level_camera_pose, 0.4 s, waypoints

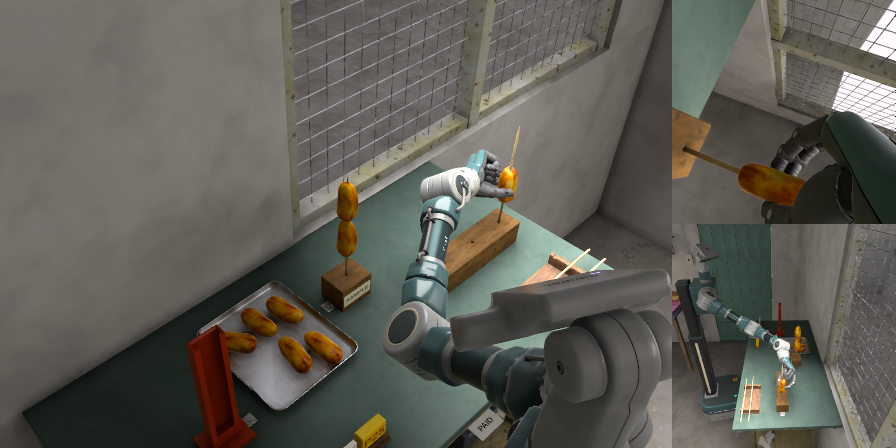R 347 919 1144, 89 42 18, -20 1 98, 25, tips 15 27 124, 23 66 125, 6 67 125, -10 41 58, -21 40 52. Base. Camera 1930, 0 67 74, 100 0 0
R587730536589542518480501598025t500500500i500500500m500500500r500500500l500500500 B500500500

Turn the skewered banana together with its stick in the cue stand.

R587730535579542545451501587010t501512497i499495498m499493497r499502498
